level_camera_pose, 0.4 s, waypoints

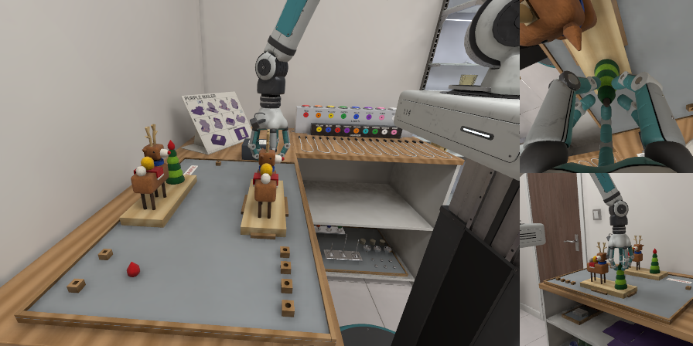R 32 240 702, 0 100 0, -18 0 98, 37, tips 0 -27 147, 25 -8 146, 16 21 147, -16 21 147, -25 -8 147. Base. Camera 1249, 1 39 92, 100 -3 0
R508560426500600500482500598037t500500500i500500500m500500500r500500500l500500500 B500500500

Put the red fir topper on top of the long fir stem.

R507550426500600500482500598030t500503499i497501499m497496498r503496498l504502498
